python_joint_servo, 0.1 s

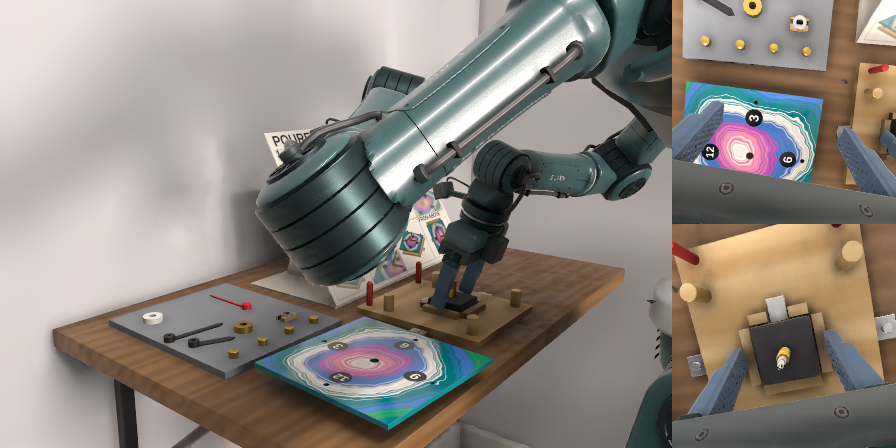R joints 37 19 -79 111 -157 94 77, 350 -9 35, 32 2 -95, 7 -100 0, 76. L joints 25 52 -45 135 -139 95 56, 362 208 132, 32 -2 -95, -8 -100 0, 110. Torso joints 485. Base. Camera -147 773 354, 67 -71 -23, -72 -69 0
right.servo_j([0.654, 0.324, -1.374, 1.931, -2.747, 1.647, 1.341])
right.gripper.move(0.076)
left.servo_j([0.442, 0.912, -0.778, 2.357, -2.431, 1.654, 0.978])
left.gripper.move(0.110)
torso.move(0.485)
base.move(0.000, 0.000, 0.000)

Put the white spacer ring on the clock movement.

right.servo_j([0.702, 0.325, -1.391, 1.956, -2.703, 1.669, 1.371])
left.servo_j([0.451, 0.917, -0.769, 2.321, -2.416, 1.631, 0.950])
left.gripper.move(0.070)
